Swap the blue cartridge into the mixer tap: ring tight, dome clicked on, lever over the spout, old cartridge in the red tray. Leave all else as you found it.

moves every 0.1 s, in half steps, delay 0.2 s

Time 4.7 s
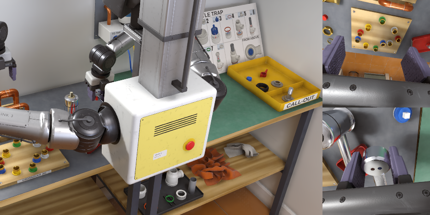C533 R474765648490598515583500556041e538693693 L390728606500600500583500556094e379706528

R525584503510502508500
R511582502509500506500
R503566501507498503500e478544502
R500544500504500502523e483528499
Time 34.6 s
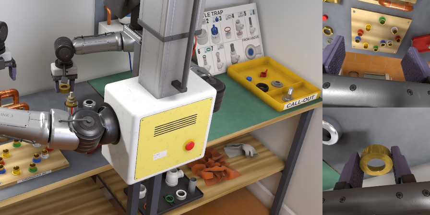C533 R434779674500600499402500479047e514721686 L390728606500600500583500556094e379705528

R500564500500548500500
R499540498500532500521
R499520498500516500500
R500506500
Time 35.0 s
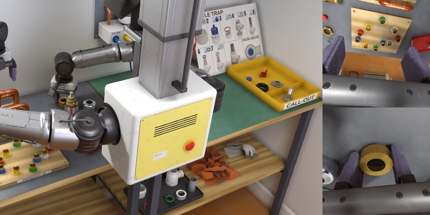C533 R433793675499600500401499517047e512729685 L390728606500600500583500556094e380706528

hold
R502502499500500500500
hold
hold
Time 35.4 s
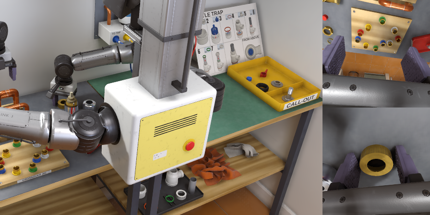C533 R433794675500600500402500519068e512729685 L390728606500600500583500556094e380706528

hold
R500468500
R500436500
R500420500500504500500e505450504 Le500498500
R501418497500510500500e501448502
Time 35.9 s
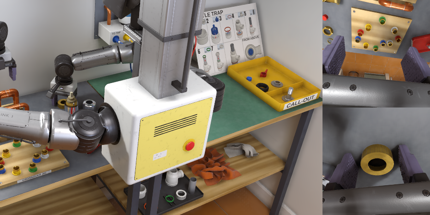C533 R433789674500600500402500519068e513726686 L390728606500600500583500556094e379706528

R504416488500528500500e506446501
R510418479500552500500
R514426470500576500500
R516440461499592498500
